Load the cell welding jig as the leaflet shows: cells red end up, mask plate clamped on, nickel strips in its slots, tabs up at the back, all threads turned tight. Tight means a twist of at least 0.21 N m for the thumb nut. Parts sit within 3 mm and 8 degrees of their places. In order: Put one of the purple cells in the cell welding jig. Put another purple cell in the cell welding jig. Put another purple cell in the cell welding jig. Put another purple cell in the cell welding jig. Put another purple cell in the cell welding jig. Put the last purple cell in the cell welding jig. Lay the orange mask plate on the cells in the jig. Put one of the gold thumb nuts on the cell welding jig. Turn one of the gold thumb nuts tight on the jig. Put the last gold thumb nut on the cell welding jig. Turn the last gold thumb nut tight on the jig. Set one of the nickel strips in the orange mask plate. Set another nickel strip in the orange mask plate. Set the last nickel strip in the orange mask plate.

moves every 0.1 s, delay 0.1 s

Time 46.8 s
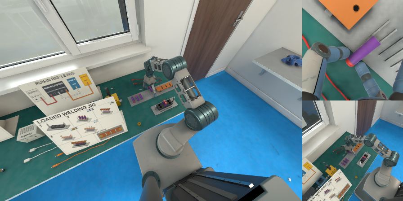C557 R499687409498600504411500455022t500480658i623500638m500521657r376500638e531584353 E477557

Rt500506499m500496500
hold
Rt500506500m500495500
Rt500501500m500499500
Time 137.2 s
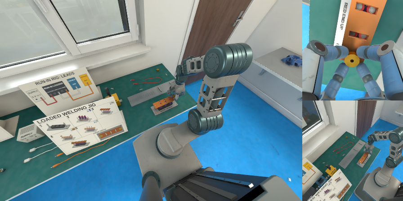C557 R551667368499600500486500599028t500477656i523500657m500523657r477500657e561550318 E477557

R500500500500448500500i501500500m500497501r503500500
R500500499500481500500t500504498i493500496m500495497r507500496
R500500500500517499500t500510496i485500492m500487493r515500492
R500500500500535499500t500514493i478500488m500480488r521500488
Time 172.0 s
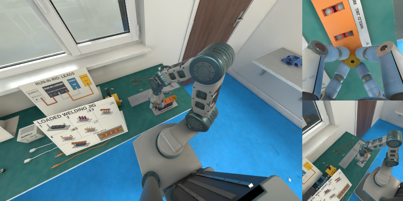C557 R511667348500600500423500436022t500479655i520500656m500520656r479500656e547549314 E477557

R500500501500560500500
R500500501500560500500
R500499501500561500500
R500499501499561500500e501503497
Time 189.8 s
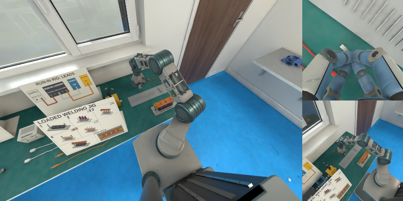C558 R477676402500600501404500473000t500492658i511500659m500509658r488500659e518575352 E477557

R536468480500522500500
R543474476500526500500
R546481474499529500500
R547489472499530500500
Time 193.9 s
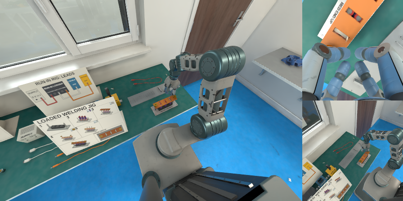C558 R541661379500600500478500598018t500481658i519500658m500518657r482500658e557554323 E477557

R505500556502530500500e496520538
R506500557502530500500e496521539
R507500556502530500500
R505501557502530500500
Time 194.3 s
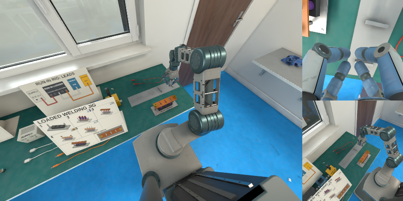C558 R543661404501600501523499597018t500481658i519500658m500518657r482500658e555563340 E477557

R505501557502530500500
R505501556502530500500
R505505556502529500500
R505509556502529500500
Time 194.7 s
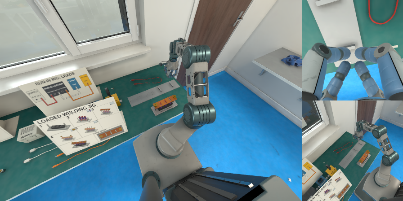C557 R546662428501600501562498578018t500481658i519500658m500518657r482500658e552573359 E477557

R506515555502529500500
R505518553503527499500e486547540
R504517543503522499500
R502513531502516500500
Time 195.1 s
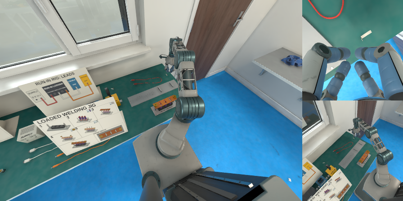C558 R548668449502600502587497549018t500481658i519500658m500518657r482500658e547592376 E477557

R502507517502509500500
R500503507
hold
hold
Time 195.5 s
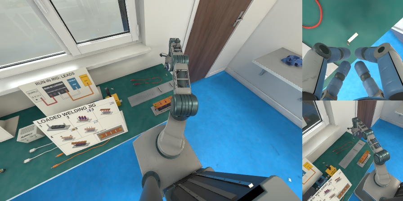C557 R549670453502600504591497541018t500481658i519500658m500518657r482500658e545598379 E477557

R498508499500500499500
R497517497500501500500
R495523497500502500500
R495524497500502500500
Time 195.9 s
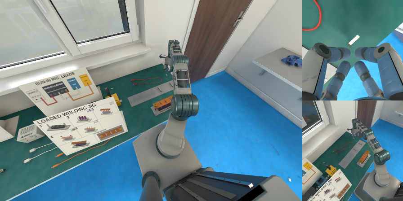C557 R547676452502600503592496540018t500481658i519500658m500518657r482500658e544599379 E477557

R495521497500501500500
R498516499
R501513500
R501512500
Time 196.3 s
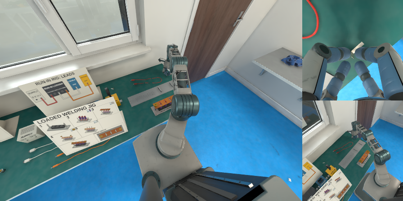C557 R546684452503600503592496539018t500481658i519500658m500518657r482500658e544601380 E477557

R500507500
hold
hold
Rt500505500i494500500m500495500r506500500
hold
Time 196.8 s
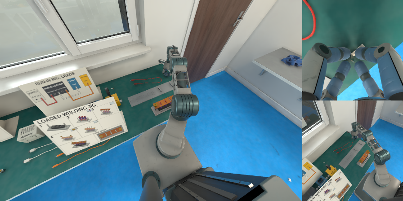C558 R546686452502600503592496539016t500482658i518500658m500518658r482500658e544602380 E477557

Rt500505500i494500500m500495500r506500500
Rt500505500i494500500m500495500r506500500
Rt500505500i494500500m500495500r506500500
Rt500506500i494500500m500494500r506500500
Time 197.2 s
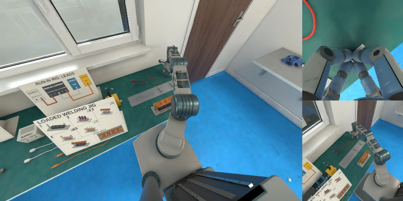C557 R546686452502600503592496539006t500488658i512500659m500513658r489500659e544602380 E477557

Rt500503498i496500498m500496498r504500498
Rr504500497
hold
hold
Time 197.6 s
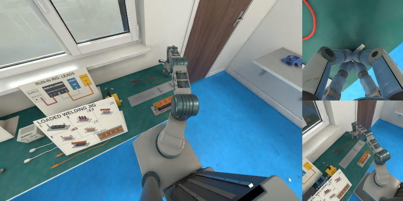C558 R546686452502600503592496539006t500488658i511500658m500513658r489500658e544602380 E477557

hold
R499489500
R499478499e502488494
R498471493500495500500e505481491
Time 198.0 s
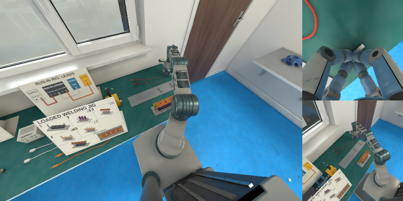C558 R546681451503600504592496539006t500488658i511500658m500513658r489500658e544600379 E477557

R498469486500487500500i496500498
R495469474499474500500
R493471463498463499500
R493475456498456499500
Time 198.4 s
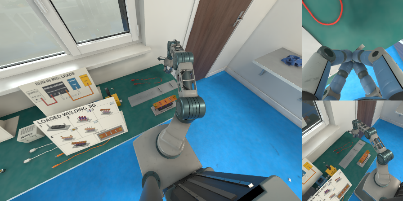C557 R544669441502600504573496568006t500488658i511500658m500513658r489500658e548585369 E477557

R492479454498454499500
R492484454498453499500
R491490454498453500500e509477464
R491495454497453500500e508482466
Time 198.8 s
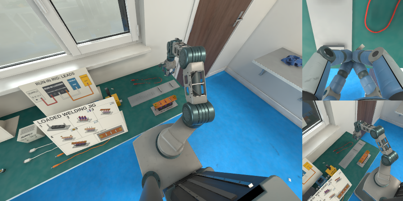C558 R541662422501600504513496599006t500488658i511500658m500513658r489500658e551571353 E477557

R492498455498453500500e506482468
R491500455498453499500e503482469
R491501454498453499500e503485469
R492500454498453499500e503486469
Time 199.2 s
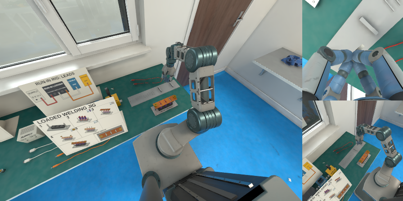C558 R537661402500600503446498584006t500488658i511500658m500513658r489500658e553563339 E477557

R492500455498454499500
R491500455498454499500
R491500455498453500500
R492500455499453500500
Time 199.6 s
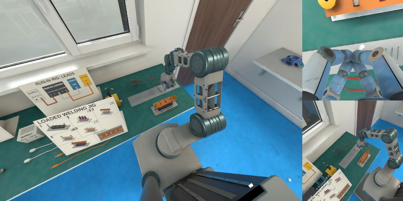C557 R533661383500600501405500531006t500488658i511500658m500513658r489500658e554557325 E477557

R492500455499454500500
R492499457499456500500
R493500461498460500500
R496505474499473499500
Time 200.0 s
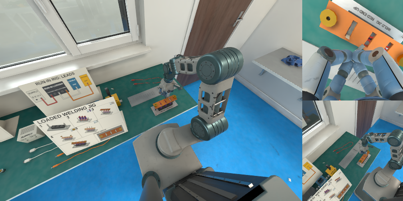C557 R530661365500600501406500467006t500488658i511500658m500513658r489500658e555552314 E477557

R498509487499486499500
R499506495499495500500
hold
R500500500
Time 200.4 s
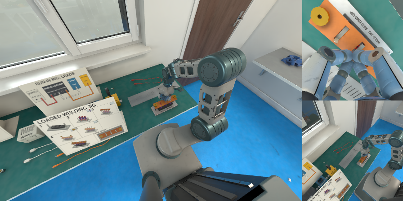C557 R529664361500600500411500455006t500488658i511500658m500513658r489500658e555551313 E477557

Re500503498
hold
hold
hold
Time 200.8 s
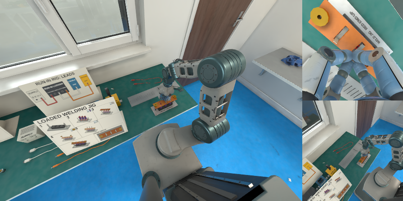C557 R529664361500600500410500456006t500488658i511500658m500513658r489500658e555552312 E477557

R500503500t500504498i494500497m500494497r506500497
R500505499500501500500t500507497i489500495m500490495r511500495
R500506500t500508496i487500493m500488493r513500493
R500505500
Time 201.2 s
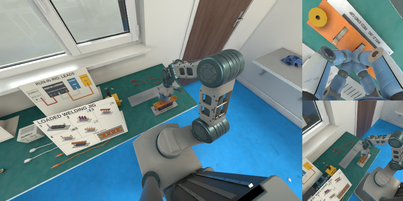C557 R529666361500600500410500456003t500489657i508500657m500511658r492500657e554553313 E477557

R500505500i491500495m500488494r509500495
R500504499
hold
Rt500505497i494500496m500491495r507500496
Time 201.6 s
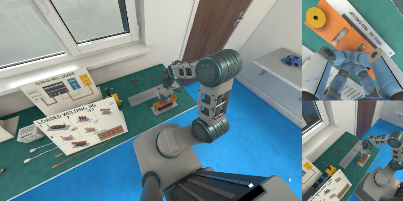C558 R529667361500600500410500456003t500489657i507500657m500511657r492500657e554553314 E477557

Rt500502499i498500499m500497499r503500499
Rt500499500i502500500m500501500r499500500
Rt500497500i504500500m500503500r497500500
Rt500495500i506500500m500505499r496500499
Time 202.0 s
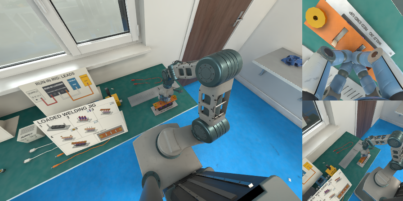C557 R529667361500600500410500456007t500487658i509500657m500513658r489500658e554553314 E477557

Rt500492500i509500501m500507499r491500499
Rt500495500m500504500
Rt500498500r495500500
R500498501i503500500
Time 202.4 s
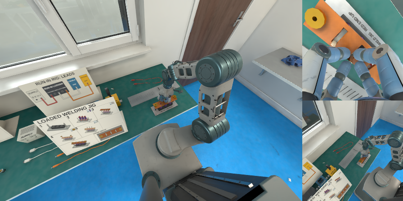C557 R529667361500600500410500456018t500481657i517500657m500518657r481500657e554553314 E477557

R500491501
R497484501500502500500i501500500
R485485505501509500500
R471491511501516500500
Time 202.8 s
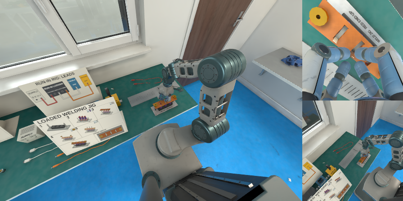C557 R527662362500600501408500461018t500481657i519500657m500518658r481500657e554552312 E477557

R459497516501522501500
R453499519501526501500
R451500519501528501500
R450500519501528501500
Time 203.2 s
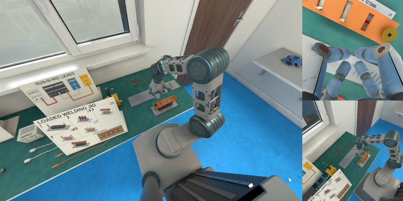C558 R508661369500600502400500497018t500481657i519500657m500518658r481500657e545555321 E477557

R451500519501528501500e471515521
R451500519502528501500
R451500519502528501500
R450500519502528502500
